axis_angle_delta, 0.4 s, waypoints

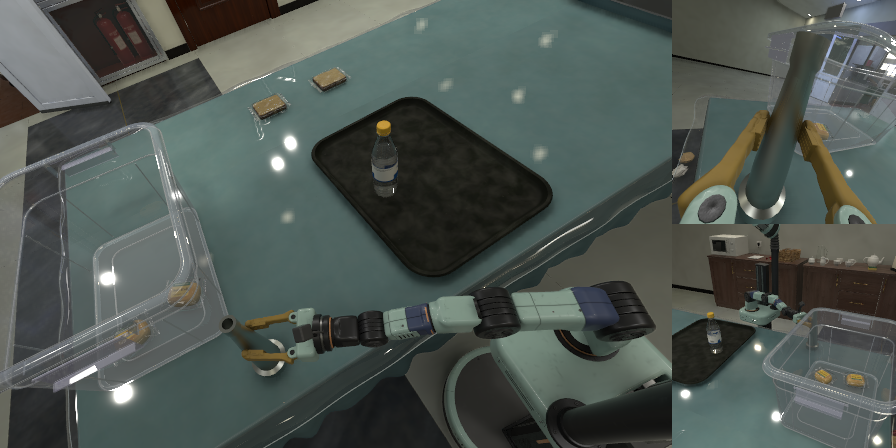R 281 604 153, 34 94 -1, 94 -34 1, 37. Camera 21 449 756, 58 -11 -81, -38 -91 -14

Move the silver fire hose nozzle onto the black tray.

position: 2.7 -15.7 1.4; rotation: 0.06 0.06 -1.00 8.6; gripper: 3.1
